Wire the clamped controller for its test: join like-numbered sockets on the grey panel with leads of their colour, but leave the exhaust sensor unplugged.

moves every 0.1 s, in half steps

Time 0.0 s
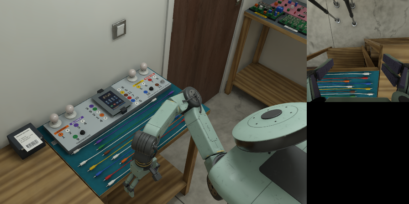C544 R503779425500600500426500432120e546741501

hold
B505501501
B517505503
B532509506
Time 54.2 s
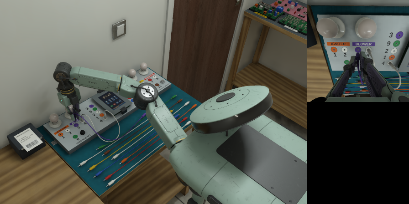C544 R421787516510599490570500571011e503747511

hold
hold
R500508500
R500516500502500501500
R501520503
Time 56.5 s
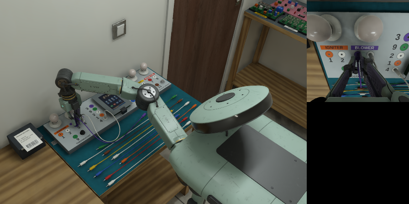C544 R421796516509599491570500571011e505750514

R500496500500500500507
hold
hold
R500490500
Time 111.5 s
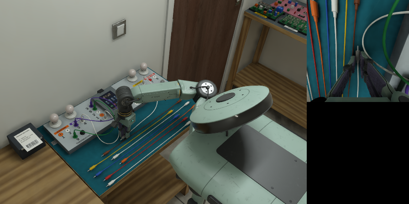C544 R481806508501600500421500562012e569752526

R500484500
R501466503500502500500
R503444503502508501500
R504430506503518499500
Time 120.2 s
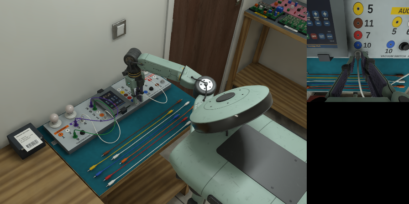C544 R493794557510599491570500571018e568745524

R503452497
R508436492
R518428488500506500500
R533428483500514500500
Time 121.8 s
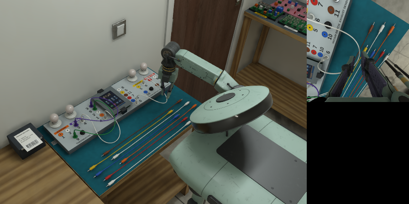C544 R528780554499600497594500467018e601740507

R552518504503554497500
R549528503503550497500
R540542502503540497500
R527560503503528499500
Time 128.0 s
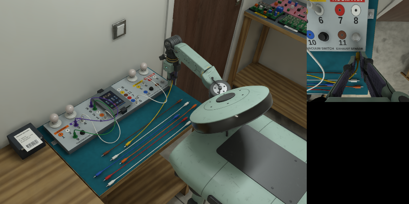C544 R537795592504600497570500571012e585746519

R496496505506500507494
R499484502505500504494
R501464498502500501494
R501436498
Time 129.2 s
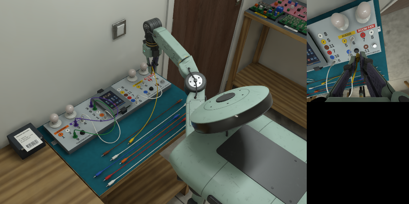C544 R507773590503600492590500543011e553738523

R412534492493532497500
R440552494496522498500
R467562497498512499500
R489550500
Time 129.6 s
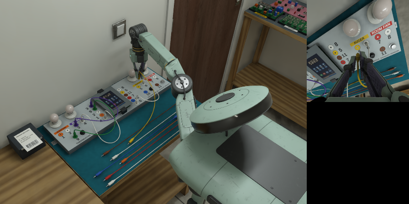C544 R494781589504599488596500528011e543744525

R497534501
R500516500
hold
R500500500
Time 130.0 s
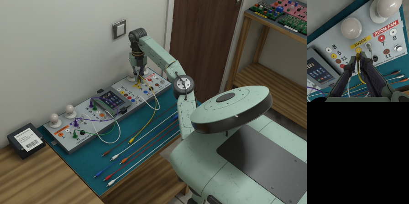C544 R493787589503599488596500527011e545746526

hold
hold
hold
hold
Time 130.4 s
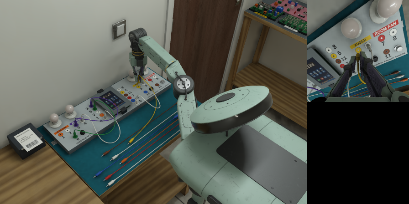C544 R493787589503599488596500527011e545746526

hold
hold
hold
hold
R500502500
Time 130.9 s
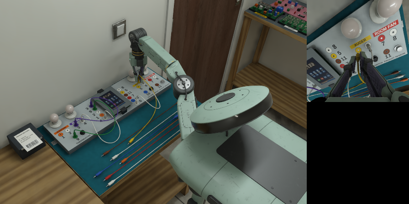C544 R493787589503599488596500527011e545746526

R502510501502500501500
R504516502504500500500
R504518502
R502516501
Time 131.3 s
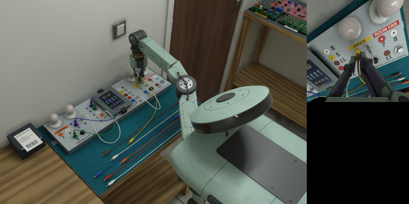C544 R493790589503599490596499527011e547746526

R500514500
R500510500
R500510500
R500510500
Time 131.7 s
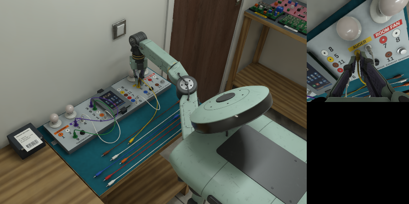C544 R493793589503599490596500527011e548747526

R500514500
R500520500
R500528500
R500532500
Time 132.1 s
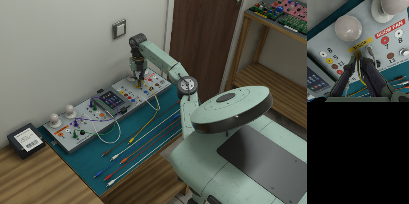C544 R493795589503600491596500527011e549748527

R502530501
R502522501
R500512500
R500500500498500499500
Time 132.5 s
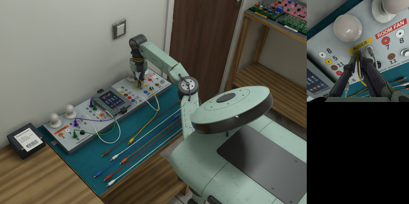C544 R493796589503600491596500527011e550748527

R500496500
R500494500
hold
hold
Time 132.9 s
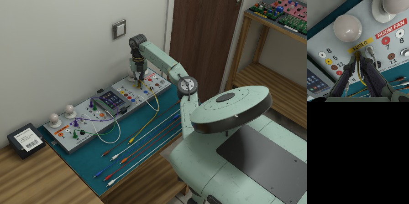C544 R493796589503599490596500527011e549748527

R500494500500500500510
R500494500500500500507
hold
hold
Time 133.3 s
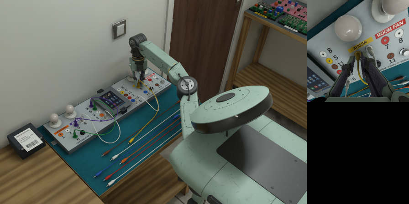C544 R493795589503599490596500527018e549748527

R502492501
R502472501
R503450497
R506432490
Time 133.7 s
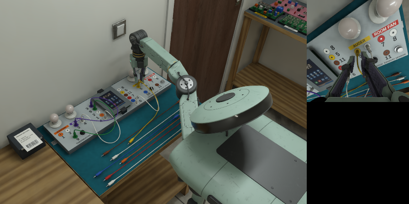C544 R494787588503599490596500527018e548746526

R512426477500494500500
R515430459500482500500
R513450443502466501500
R506482433502452501500
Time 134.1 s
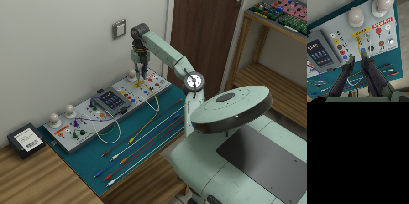C544 R497775579504600492590500544018e554738523

R499502430502446501500
R495508429499444502500
R494508426499442502500
R496508427499442502500
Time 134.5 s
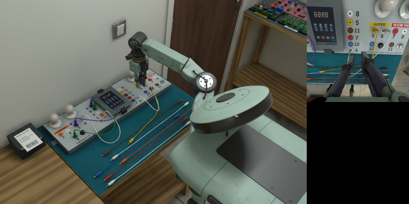C544 R496776563506600496564499577018e566735520

R495508429499442502500
R492508430499442502500
R493508428499442502500
R494508430498444504500
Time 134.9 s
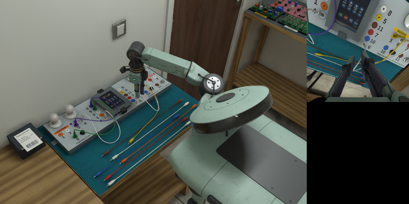C544 R494778548506600499526499597018e573736519

R494508430498444504500
R494508430499444502500
R492506430499444502500
R492506432497444503500
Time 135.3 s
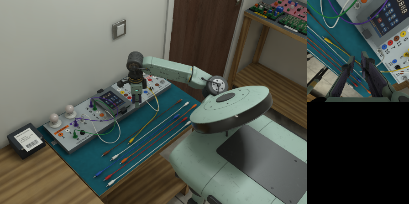C544 R493779533504600502484499599018e577738519

R492508432497444503500
R492508430497444501500
R492506430497444501500
R492506430497444503500
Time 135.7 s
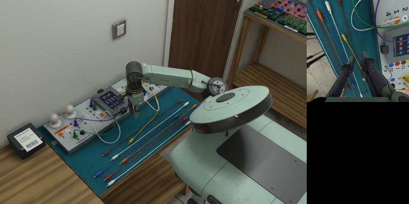C544 R491780517502600502444499583018e577742520

R492514432497444503500e491520511
R490524435497448501500e486518512
R493538445497456501500
R495556461497470501500
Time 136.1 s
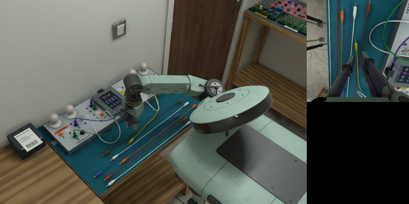C544 R490787504500600501419499558018e575747523

R498558480498484499500
R499546491498492499500
R499528497
R499512502
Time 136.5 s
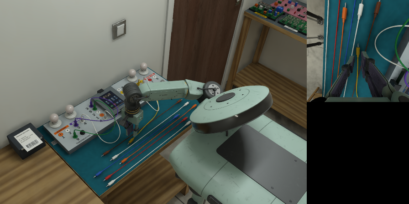C544 R489796502500600500415500553018e575752525

R500504500
hold
R500500500
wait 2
R500512500
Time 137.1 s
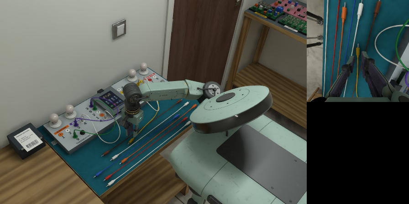C544 R489796502500600500416500554018e575753525

R502524501
R502532501
R502534501500502500500
R501530498
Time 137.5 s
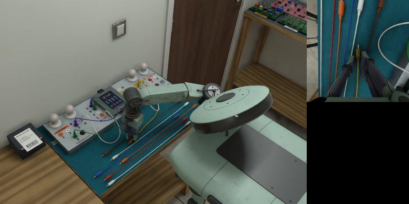C544 R489803503500600500416501554018e575756525

R500522500
R500514500
R500508500500500500492
R500504500
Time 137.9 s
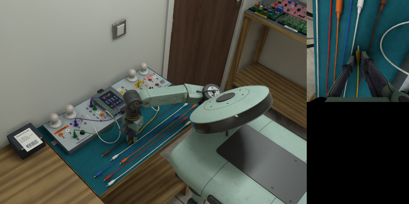C544 R489806502500600500416500554015e576757526

hold
hold
R500498500
R500484500
R500466500502502501500
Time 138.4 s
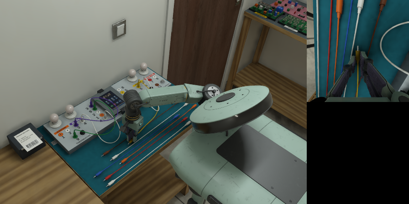C544 R489805502500600500416500554011e576757526

R501446503503508499500
R501434507503514499500
R501440513503526497500
R503454519504538495500
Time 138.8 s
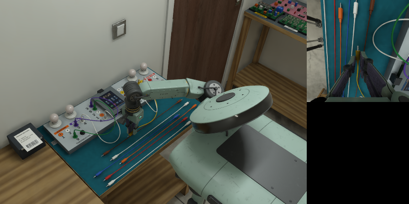C544 R490794504501600502421499561011e575749524

R502472520505546493500
R502486522506552492500
R501492524506554490500
R501494524506552490500
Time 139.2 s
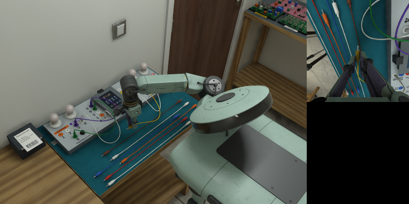C544 R490788509509600504452500588011e573740521

R503494525506552492500
R503496525504554491500
R501494524502554490500e480482496
R498494525502552490500e477506508
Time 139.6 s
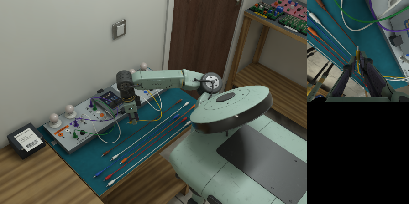C544 R491787514517598502490500600011e570734519

R500496526500552489500e480506507
R500496526500554489500e482494501
R501494524499552491500e484486496
R501496524498552490500
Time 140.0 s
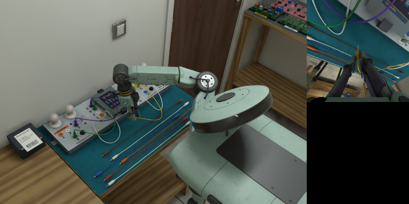C544 R490786519524597494525500597011e566733519

R499498528496552490500
R494502530495550491500
R490510530496542494500
R488520530498534495500
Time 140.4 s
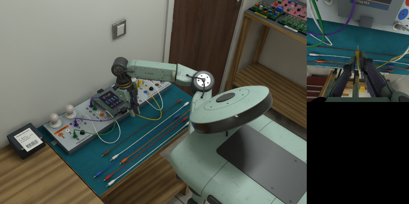C544 R489786526525595480562500579011e562733519

R482528527499522497500
R480530526498512499500
R484524517
R489518511
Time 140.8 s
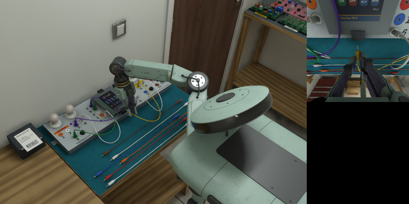C544 R486792531524594476570500571011e558737522

hold
hold
hold
hold
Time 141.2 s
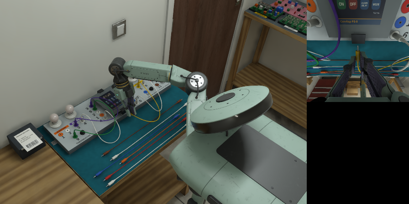C544 R485793532524594476570500571011e557737522

R493500506502500501500
R488498512503500503500
R489494511508500508500
R492488508512500512500
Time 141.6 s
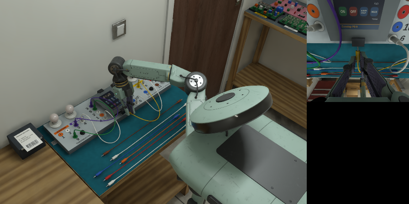C544 R484793533523595478570500571012e557737522

R492486508515500515500e529498497
R490486509516500518497e533512503
R489490511518500518500e535510499
R489492511518500518500
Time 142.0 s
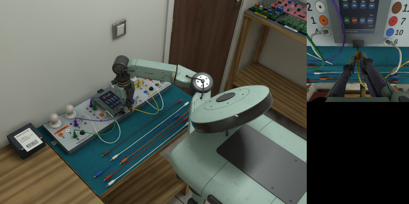C544 R482790535511599490570500571012e563737522

R490494509515500517500e528504496
R492496510512500514500e523512503
R492498508509500510500e515518506
R496498505508500508500e510518506
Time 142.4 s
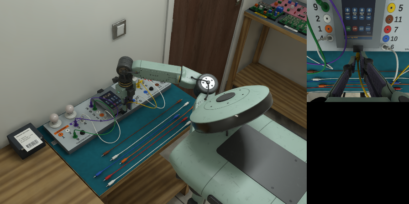C544 R480789537501600500570500571011e568739522

R497488501
R500470500501500503494
R500444500500500500494
R498428510498502499494
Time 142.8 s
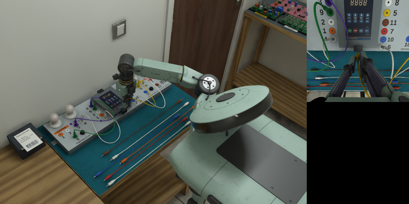C544 R480782537499600501570500571011e568738521

R491434537499502497500
R488460566497504497500
R484484586495508496500
R483496597497508497500
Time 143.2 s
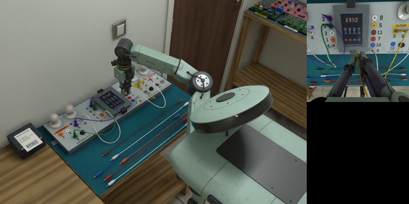C544 R477772550501600498573501569011e559735521

R482504601498508495500
R482512601498508495500
R484526584499506497500
R487540568501504498500
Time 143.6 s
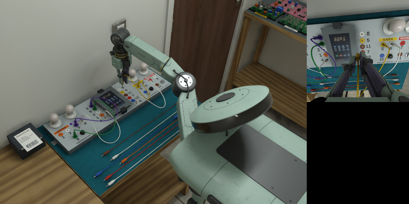C544 R474775570503600495576501565011e543740523

R492554546501504498500
R494560524
R499548508
R501530503
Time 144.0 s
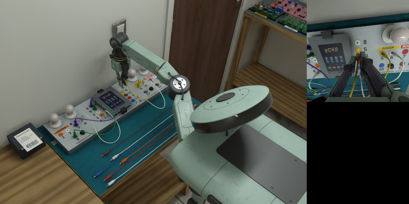C544 R473786576504600495577500563011e539745525

R502514501
R500506500
hold
hold
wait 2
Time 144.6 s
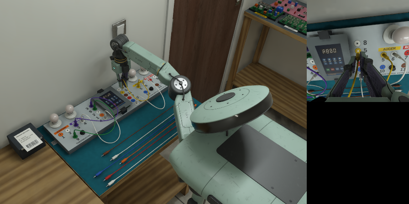C544 R473787576504600495577500563011e540746525

R500508500
R500518500502500501500
R502520501
R502516501
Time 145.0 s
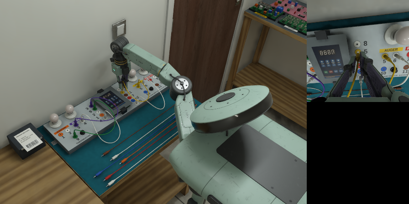C544 R473791576504600496577500563011e541747526

R500514500
R500512500
R500510500
R500508500
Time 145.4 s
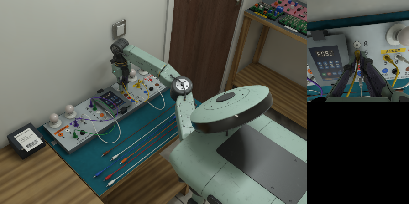C544 R473793576504600496577500563011e542748526

R500506500
hold
hold
R500510500
R500520500
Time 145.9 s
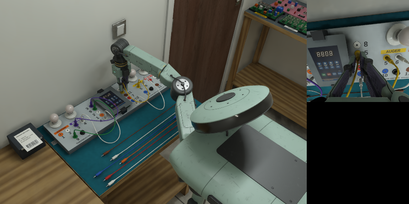C544 R473793576504600496577500563011e543749527

R500530500
R500532500
R500532500
hold
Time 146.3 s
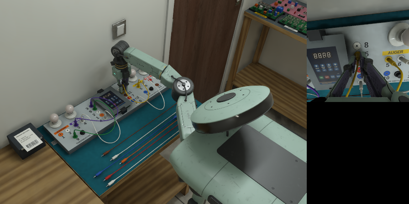C544 R473796576503600497577500563011e544750527

hold
R500512500
R500502500
R500496500
R498494499
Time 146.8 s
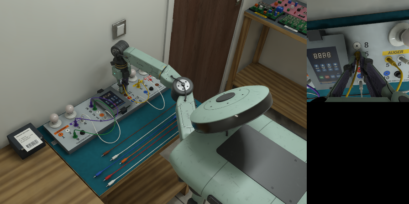C544 R473796576504600496577500563011e543750527

hold
hold
R500494500500500500510
R500494500500500500507
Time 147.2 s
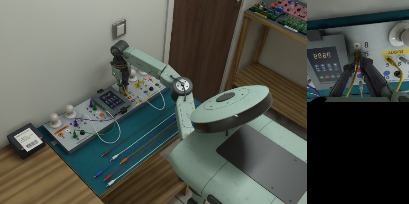C544 R473796576504600496577500563012e543750527

hold
hold
R500490500
R500472500
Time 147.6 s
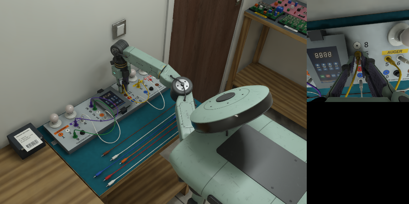C544 R473794576504600496577500563018e542749527

R503448497
R510430491
R514424471500492500500
R517434442500480500500
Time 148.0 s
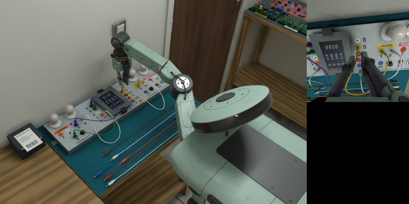C544 R474781574504600496576500565018e543742524

R513458417500466500500
R507486399499452502500
R500506392499444502500
R498510389499444502500
